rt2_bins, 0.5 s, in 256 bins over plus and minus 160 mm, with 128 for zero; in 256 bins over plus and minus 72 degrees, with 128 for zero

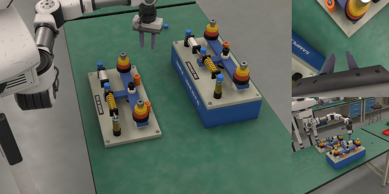R 755 244 906, 0 0 -100, -71 70 0, 34. Base. Camera 98 -918 1837, 36 65 -67, 87 -49 -1

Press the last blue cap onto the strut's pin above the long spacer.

0 128 128 128 128 128 128 176 154 197 128
